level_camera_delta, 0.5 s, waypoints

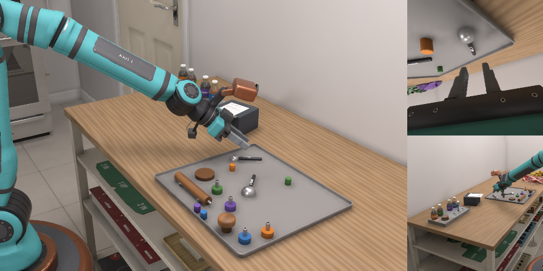R 121 617 1215, 79 62 -2, 3 0 100, 28. Base. Camera 680, 0 44 90, 100 0 0

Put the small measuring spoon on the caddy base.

R502542501500501500500
